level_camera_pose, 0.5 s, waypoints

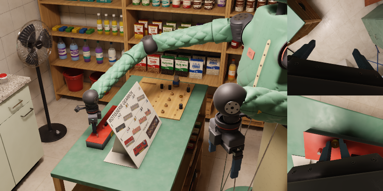R -302 1074 1483, 0 100 1, -13 -1 99, 24. L 215 649 729, 0 100 0, 33 0 -94, 110. Base. Camera 1135, -1 50 86, 100 3 0
R424769621500600501487499599024 L554662432500600500533500406110 B500500500

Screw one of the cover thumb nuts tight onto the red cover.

R425769621500600501582500557000
